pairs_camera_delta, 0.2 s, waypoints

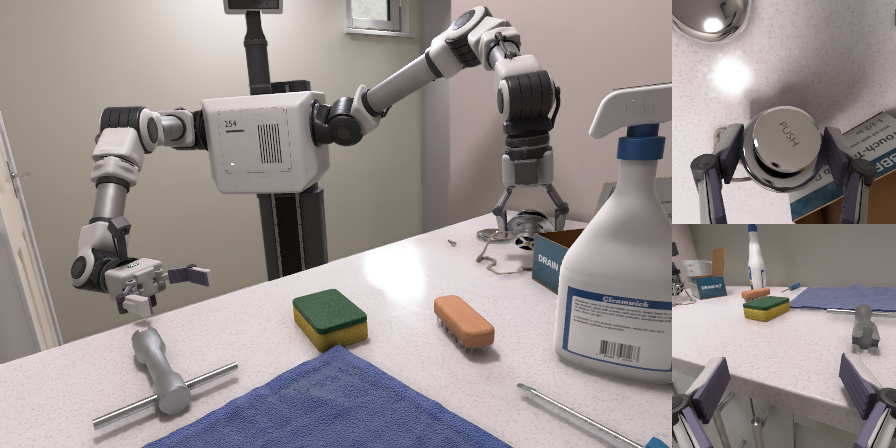R -228 100 595, 85 8 -51, -51 26 -82, 96. L 325 12 677, 16 95 26, 87 -1 -49, 71. Camera 262, -6 -96 -26

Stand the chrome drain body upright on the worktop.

R: position x=+0 y=-1 z=+1 | L: position x=+2 y=-15 z=-2 rotation rx=+8.0 ry=+13.5 rz=-7.1 grip=-12
